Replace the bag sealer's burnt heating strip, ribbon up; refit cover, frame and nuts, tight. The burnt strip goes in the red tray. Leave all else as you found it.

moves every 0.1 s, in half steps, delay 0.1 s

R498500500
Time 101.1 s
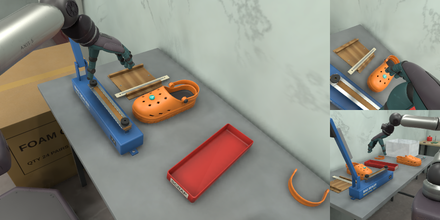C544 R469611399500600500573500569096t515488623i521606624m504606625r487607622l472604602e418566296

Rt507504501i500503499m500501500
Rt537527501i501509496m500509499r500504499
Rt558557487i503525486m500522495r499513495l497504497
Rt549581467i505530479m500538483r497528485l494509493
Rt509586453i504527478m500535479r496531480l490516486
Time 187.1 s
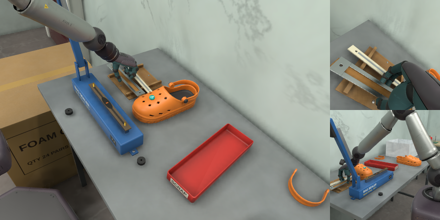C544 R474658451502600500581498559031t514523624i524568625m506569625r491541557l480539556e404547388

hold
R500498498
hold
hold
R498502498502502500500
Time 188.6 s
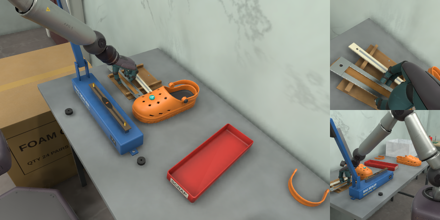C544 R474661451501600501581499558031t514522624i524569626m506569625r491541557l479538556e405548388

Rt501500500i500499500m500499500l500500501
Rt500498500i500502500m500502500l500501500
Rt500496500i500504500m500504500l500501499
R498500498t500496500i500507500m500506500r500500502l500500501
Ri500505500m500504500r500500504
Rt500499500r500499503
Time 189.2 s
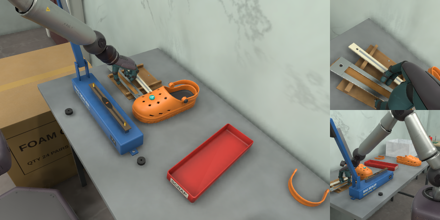C544 R474661451501600501581499558041t514518624i524574626m506574625r491541558l479539556e405548388

Rr499499506l500500502
R500488498t501501500
R500468498
R500434498r500500502l500500501e493476458
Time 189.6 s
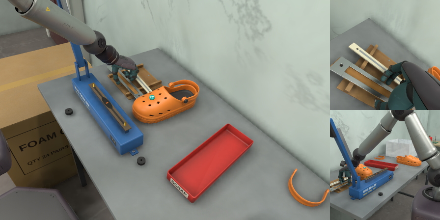C544 R474660451501600501581499558042t515518624i524575626m506575625r490540565l478539559e405548388

R500400498e485466441
R497384481e478460425
R493390454
R489418421
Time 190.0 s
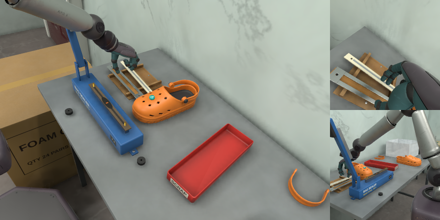C544 R474644450501600501581498558042t515518624i524575626m506575625r490540566l478539559e403543380

R486454390500498500500
R483482369
R483496359500496500500
R481498357
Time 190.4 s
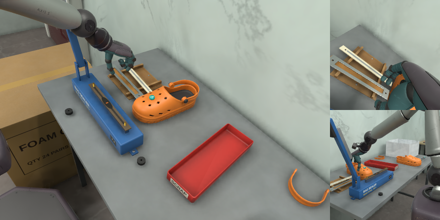C544 R471636432501600501581498559042t515518624i524575626m506575625r490540566l478539559e396537365

R481500357500498498500
R482508363500498498500
R482526373
R488542403
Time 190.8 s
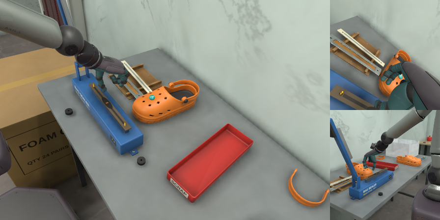C544 R468637408502600502580497560042t515518624i524575626m506575625r490540566l478539559e387534352

R493554442
R498548475
R499532492
hold
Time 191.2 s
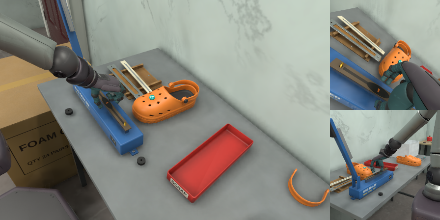C544 R467644399502600502580497560042t515518624i524575626m506575625r490540566l478539559e388534349

hold
hold
Rt500505500i500494500m500495500
hold
Rt500505500i500494500m500495500
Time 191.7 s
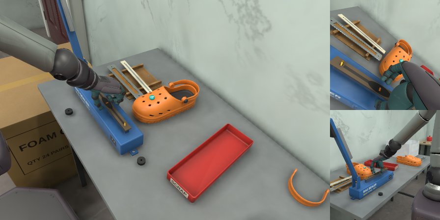C544 R467646398502600501580497560040t515519624i524574626m506574625r490540566l478539559e390534348

Rt500504500i500494500m500495500
Rt500504500i500494500m500495500
Rt500504500i500494500m500495500
Rt500505500i500494500m500495500
